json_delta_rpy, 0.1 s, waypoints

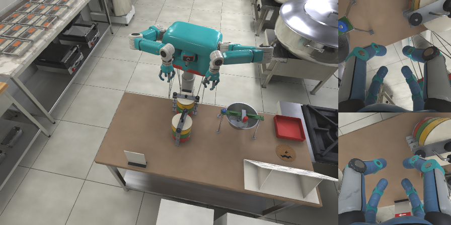R 429 -17 297, 1 0 -100, 75 66 1, 38, tips 0 -26 123, 26 0 123, 0 25 123, -26 0 123. L 375 264 299, 1 0 -100, 58 -81 1, 38, tips 0 25 123, 26 0 123, 0 -26 123, -25 0 123. Base. Camera 1275 384 1201, -53 -24 -81, -42 91 0

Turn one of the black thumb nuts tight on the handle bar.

{"right": {"position": {"x": -5.0, "y": -20.3, "z": 6.5}, "rotation": {"roll": -0.1, "pitch": 0.3, "yaw": 0.0}, "grip": 0.31, "thumb": {"thumb_x": 0.0, "thumb_y": -0.8, "thumb_z": 0.5}, "index": {"index_x": 0.4, "index_y": 0.0, "index_z": -0.4}, "middle": {"middle_x": 0.0, "middle_y": -0.5, "middle_z": -0.3}, "ring": {"ring_x": -0.1, "ring_y": 0.0, "ring_z": 0.0}}, "left": {"position": {"x": -9.8, "y": 18.5, "z": 5.5}, "rotation": {"roll": 0.1, "pitch": 0.0, "yaw": 0.3}, "thumb": {"thumb_x": 0.0, "thumb_y": 0.0, "thumb_z": -0.9}, "index": {"index_x": -0.1, "index_y": 0.0, "index_z": 0.0}, "middle": {"middle_x": 0.0, "middle_y": 0.5, "middle_z": -0.4}, "ring": {"ring_x": 0.1, "ring_y": 0.0, "ring_z": -0.9}}, "base": {"forward": 0.2, "left": 0.0, "turn_left": 0.0}}
